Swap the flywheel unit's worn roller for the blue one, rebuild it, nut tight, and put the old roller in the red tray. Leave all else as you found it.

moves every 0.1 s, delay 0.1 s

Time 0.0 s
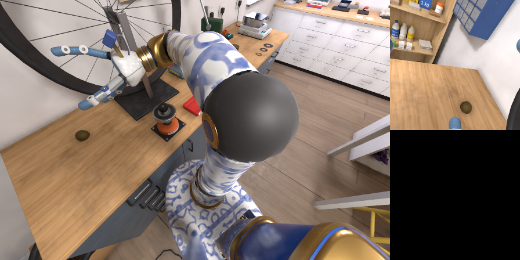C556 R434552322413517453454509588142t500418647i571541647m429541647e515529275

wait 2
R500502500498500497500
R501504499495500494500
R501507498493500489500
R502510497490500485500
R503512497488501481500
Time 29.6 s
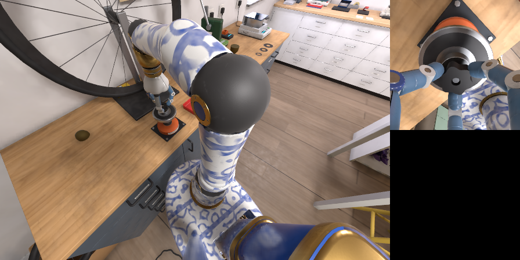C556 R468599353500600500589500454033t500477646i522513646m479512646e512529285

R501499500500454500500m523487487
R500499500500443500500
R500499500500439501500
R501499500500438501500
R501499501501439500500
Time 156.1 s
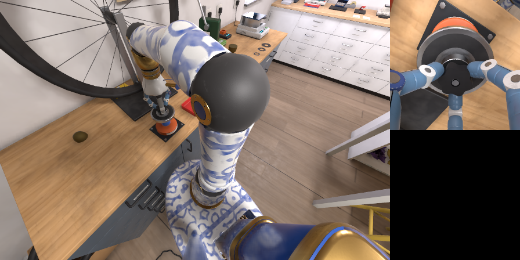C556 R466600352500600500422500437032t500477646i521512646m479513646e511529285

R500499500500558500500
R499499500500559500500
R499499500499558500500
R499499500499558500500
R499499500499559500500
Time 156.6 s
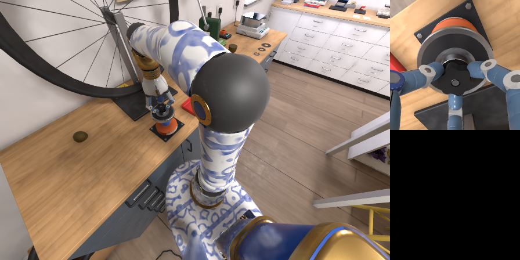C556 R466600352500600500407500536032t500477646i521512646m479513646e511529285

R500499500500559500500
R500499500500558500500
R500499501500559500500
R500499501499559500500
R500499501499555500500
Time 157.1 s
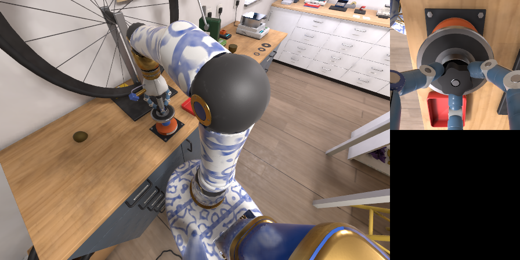C556 R466600352500600500485500599032t500477646i521512646m479513646e511529285

R500499501500551500500
R500499500500544500500
R500499500500536500500
R500499501500528500500
R500499501500522500500
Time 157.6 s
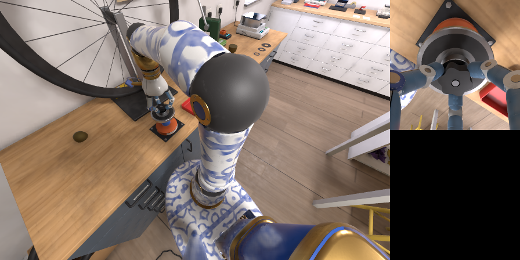C556 R466600352500600500560500580032t500477646i521512646m479513646e511529285

R500499501500518500500
R500499501500517500500
R500499501500517500500i468485480m527480481
R500499501500517500500
R500499501500515500500
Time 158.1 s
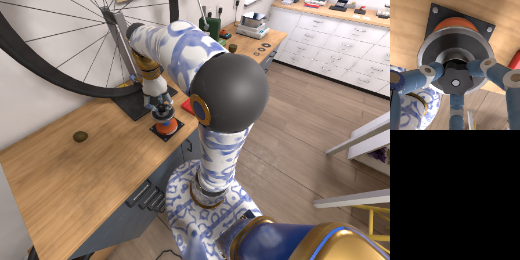C556 R466600352500600500582500557032t500477646i522511646m481514646e511529285

R500499501500511500500i467486480m526478482
R500499501500508500500
R500499501500506500500
R500499501500506500500i466487480
R500499501500506500500
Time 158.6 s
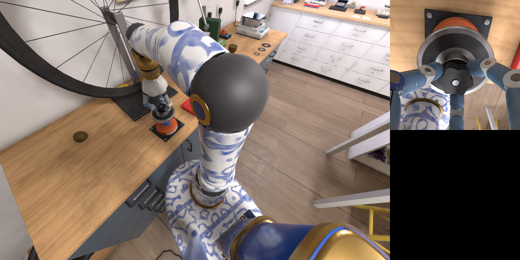C556 R466600352500600500590500543032t500477646i523510646m481514646e511529285

R500499501500506501500m525477482
R501499501500507501500
R501499501500507500500i465488479m525476481
R500499501500507500500
R500500500500500500500i464490479m523475482
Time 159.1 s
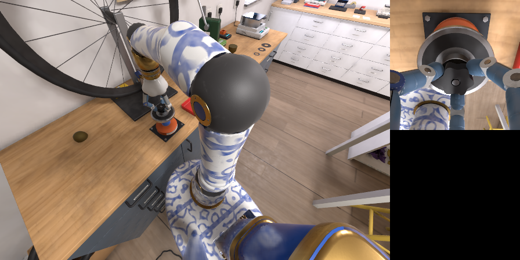C556 R466600352500600500594500534032t500477646i523509646m482515646e511529285

hold
Ri464491479m523473482
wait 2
R501499500t501523488i467488480m524477482
Rt500511496i484495494m511490495
Rt500499500i500500501m500500501
R500498500i500501500m499500500
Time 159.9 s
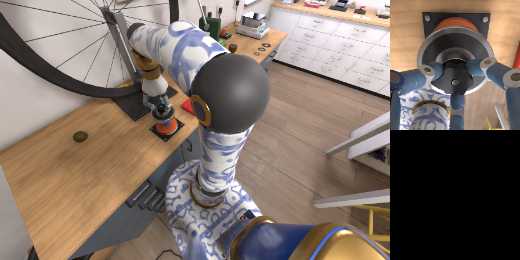C556 R466600352500600500594500535034t500475647i524510647m481515646e511529285

Rt500499500i500501500m498500500
R500497500t500499499i501502499m498500499
R500490500501502500500t500497499i502502499m497501499
R500481500502503500500t500490499i507507499m490503499
R500470500503505500500t500485500i511509500m486505501
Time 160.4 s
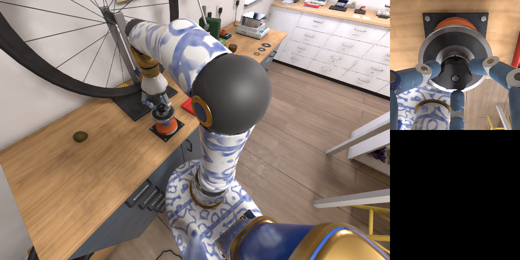C556 R466596352500600502594500533043t500470646i527513646m476517646e512529284

R502463502503507500500t500488500i509507500
R511467513505510500500t500494500i505504500
R521476525507512499500m497501500
R529488534508513500500m499500500
R533496538508513500500
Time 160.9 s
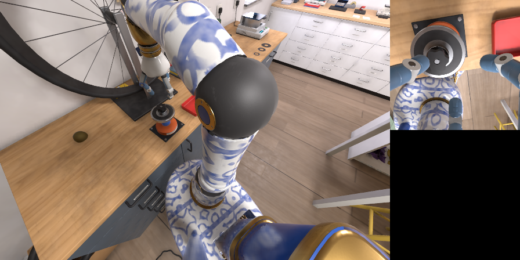C556 R474582361501599512599497515066t500459646i536520646m465521647e513529283

R535500540508514501500
R535501541508514501500
R535502540508513501500
R535504541509513502500
R535507540509513502500
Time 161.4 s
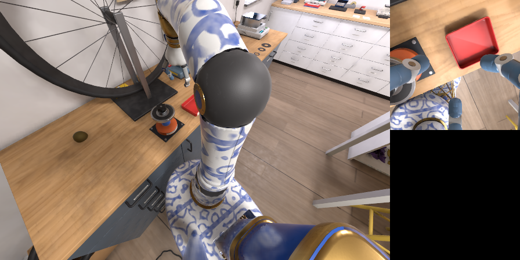C556 R492583382503597524600499491066t500459646i536520646m465521647e512529289

R535509540509513502500
R534511540509513503500
R533513539509512503500
R533517538509512503500
R533519538509512504500
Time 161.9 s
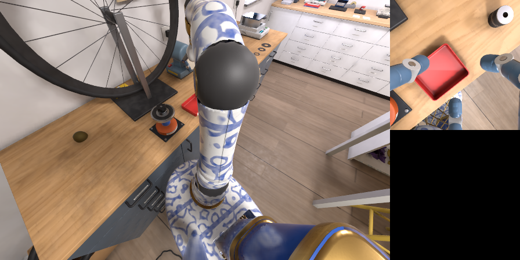C556 R510589402505593537595507469066t500459646i536520646m465521647e512530298

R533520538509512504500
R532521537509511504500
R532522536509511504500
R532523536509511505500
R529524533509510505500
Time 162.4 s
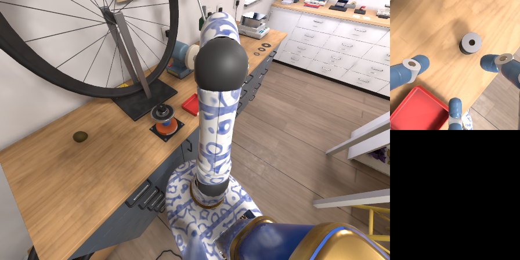C556 R527599421506587548586520453066t500459646i536520646m465521647e512534311

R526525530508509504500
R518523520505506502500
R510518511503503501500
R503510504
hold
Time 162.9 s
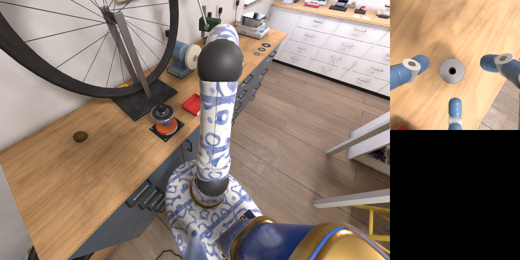C556 R535609430508584554580527447066t500459646i536520646m465521647e514538319

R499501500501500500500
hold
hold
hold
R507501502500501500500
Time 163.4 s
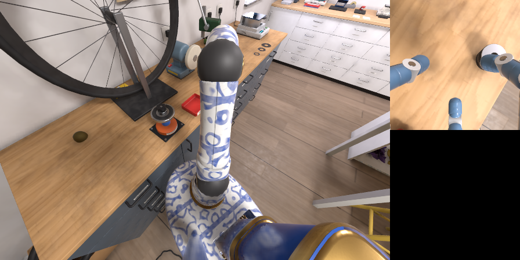C556 R535609430508583555580528447066t500459646i536520646m465521647e514538319

R516502505500503500500
R527504508500505500500
R534506510500506500500
R532514509501505500500
R525522506501504500500
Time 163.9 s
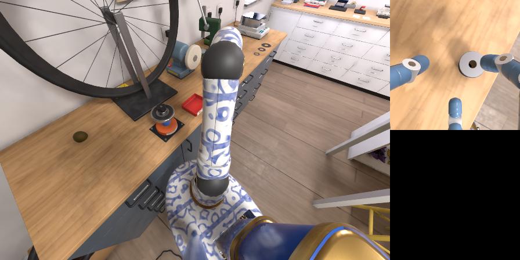C556 R548613434512583554576528441066t500459646i536520646m465521647e517541325

R514527503
R505530501
R501526500500501500500
R500519499
R499510499
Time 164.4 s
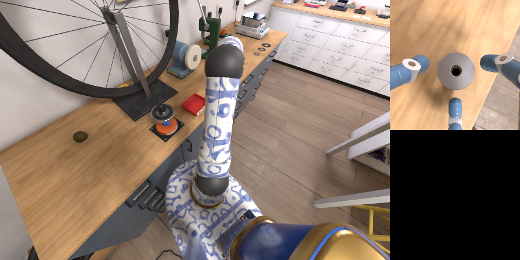C556 R552626435513583554574528439066t500459646i536520646m465521647e519544329

hold
hold
hold
R503500501t500502500i498499500m502498500
R504500502i497499500m504498499
R504500502t500511498i486492497m514492496
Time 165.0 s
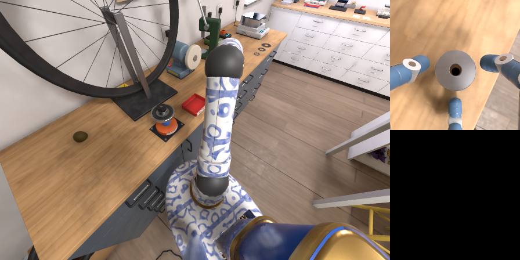C556 R553627435513583554574528439063t500460646i535520646m466520647e519545330

Rt500503500i497499500m502499500
Rt500509498i489494497m511493497
Rt500497502i505503502m495503502
Rt500498501i500500501m500500501
Ri503502502m501500502
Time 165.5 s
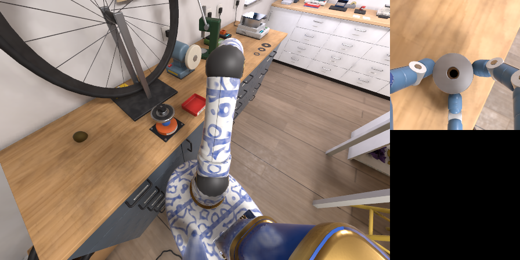C556 R553627435513583554574528439051t500464647i529517646m472516646e520545330

Rm503498501
Rm504498500
Rm504497500
Rm504497500
Rm504497500
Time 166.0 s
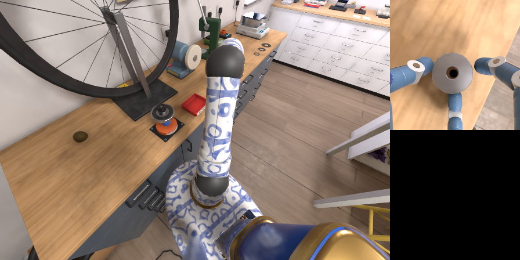C556 R553627435513583554574528439048t500464647i529517647m477513647e520545330

Rm504498500
Rt500503499i495497498m504498498
Rt500506499i492495498m507496497
hold
Rt500506499i494496499m506496498
R500498500t500507498i493496498m507496497
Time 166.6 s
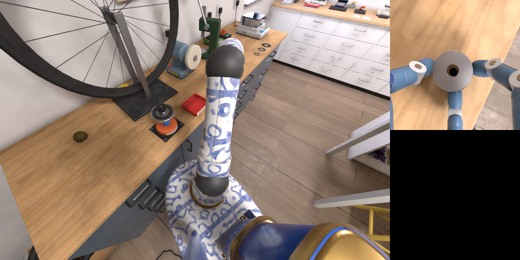C556 R553627435513583554574528439040t500466646i525515646m481511646e520545330

R500491500t500508498i492495497m508495497
R499481500t500509498i491494497m509494496
R499468500500499500500t500510497i491492496m509495496
R497460499499498500500t500510497i490491495m510494495
R493456494499497500500t500511497i489490495m511494495
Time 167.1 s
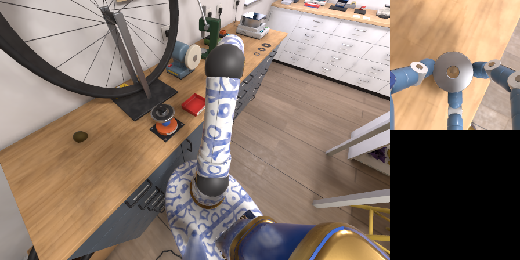C556 R553618435512583554575528440037t500468646i523515646m483510645e519543327

R487457487498496500500t500512496i488489494m511493494
R478464479498495500500t500513496i487488494m512492494
R469472472497494500500
R464480467497493500500
R463485465497493500500
